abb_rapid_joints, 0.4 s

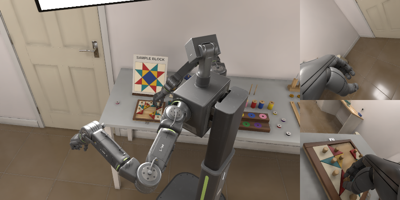R joints 86 56 -121 124 -141 31 -138, 405 -127 30, 0 0 -100, 62 79 0, 5, tips 12 29 104, 20 47 106, 5 46 106, -8 35 50, -18 34 45. L joints 107 114 -92 118 80 -69 17, 360 520 247, 1 0 -100, -98 -21 -1, 17, tips 13 -25 104, 20 -54 105, 5 -54 105, -8 -33 56, -18 -33 50. Torso joints 768. Base. Camera -379 920 1200, 48 -59 -65, -78 -63 -1
T_ROB_R: MoveAbsJ [85.7,55.8,-121.5,124.2,-140.6,31.4,-137.7], vmax, fine, tool0;
T_ROB_R: g_MoveTo 5.0;
T_ROB_R: Set_thumb [12.2,29.0,104.5];
T_ROB_R: Set_index [19.9,47.2,105.7];
T_ROB_R: Set_middle [4.9,46.0,105.9];
T_ROB_R: Set_ring [-8.3,35.4,50.0];
T_ROB_R: Set_little [-17.6,34.3,45.5];
T_ROB_L: MoveAbsJ [106.7,113.8,-92.0,117.9,79.8,-68.9,16.8], vmax, fine, tool0;
T_ROB_L: g_MoveTo 16.9;
T_ROB_L: Set_thumb [12.9,-24.6,104.5];
T_ROB_L: Set_index [19.5,-54.0,105.4];
T_ROB_L: Set_middle [5.2,-54.3,105.3];
T_ROB_L: Set_ring [-8.4,-33.3,55.8];
T_ROB_L: Set_little [-18.1,-32.7,50.0];
Set_torso [768.4];
Set_base [0.0,0.0,0.0];

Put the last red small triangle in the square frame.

T_ROB_R: g_MoveTo 9.6;
T_ROB_R: Set_thumb [12.1,26.1,104.8];
T_ROB_R: Set_index [19.2,49.3,105.8];
T_ROB_R: Set_middle [4.9,49.0,106.0];
T_ROB_R: Set_ring [-8.3,35.5,49.3];
T_ROB_R: Set_little [-17.3,34.3,45.6];
T_ROB_L: Set_thumb [12.7,-24.1,104.5];
T_ROB_L: Set_index [19.5,-54.6,105.5];
T_ROB_L: Set_ring [-8.5,-33.3,55.8];
T_ROB_L: Set_little [-17.7,-33.2,49.7];
Set_base [0.0,-0.2,0.0];
